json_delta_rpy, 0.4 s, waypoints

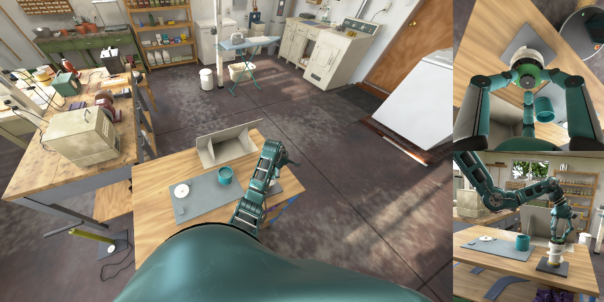R 446 -362 1024, 0 0 -100, -31 95 0, 44, tips 0 -30 152, 26 15 153, -26 15 152. Base. Camera 103 -20 1713, 60 -16 -78, -26 -97 0

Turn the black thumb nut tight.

{"arm": {"position": {"x": -21.3, "y": 15.0, "z": 0.2}, "rotation": {"roll": 0.0, "pitch": -0.2, "yaw": -0.7}, "thumb": {"thumb_x": 0.0, "thumb_y": 0.6, "thumb_z": 0.0}, "index": {"index_x": -0.2, "index_y": 0.4, "index_z": 0.0}, "middle": {"middle_x": -0.7, "middle_y": 0.4, "middle_z": -0.1}}, "base": {"forward": -0.1, "left": 0.0, "turn_left": 0.0}}
